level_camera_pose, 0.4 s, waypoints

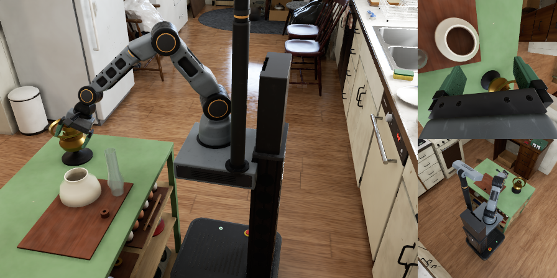R -527 784 1206, -48 85 -23, -87 -48 7, 94. Base. Camera 1017, -1 55 83, 100 2 0
R368696552452585477413452507094 B500500500

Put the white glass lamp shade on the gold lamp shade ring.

R372697544452584473414463536094
